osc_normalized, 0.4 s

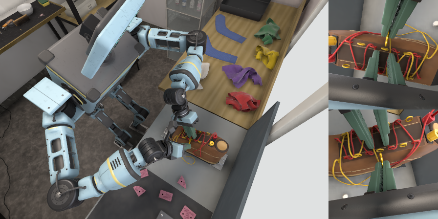R 591 -70 138, 46 61 -65, 81 1 59, 3. L 584 -16 146, 57 -22 -79, -81 -1 -58, 17. Base. Camera 652 -301 876, -29 40 -87, 84 54 -4

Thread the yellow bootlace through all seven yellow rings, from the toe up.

[0.004, 0.008, -0.010, 0.001, 0.000, 0.015, 1.00, 0.007, 0.000, -0.009, 0.000, 0.000, 0.000, 0.69, 0.000, 0.000, 0.000]
